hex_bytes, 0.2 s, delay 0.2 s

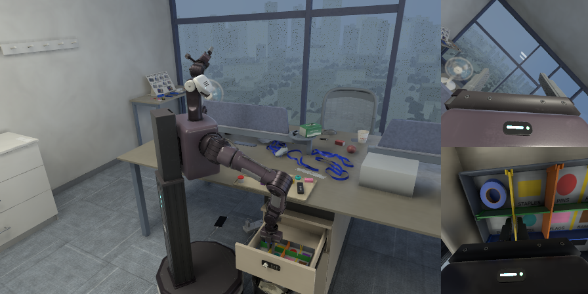R 217 1151 1318, 0 100 0, 86 0 -50, 12. L -100 180 1939, 21 -30 93, 66 -65 -36, 110. Base. Camera 1179, -2 38 93, 100 5 0

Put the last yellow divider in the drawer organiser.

7F57FE713800800800E3A800800800800800800000800800800
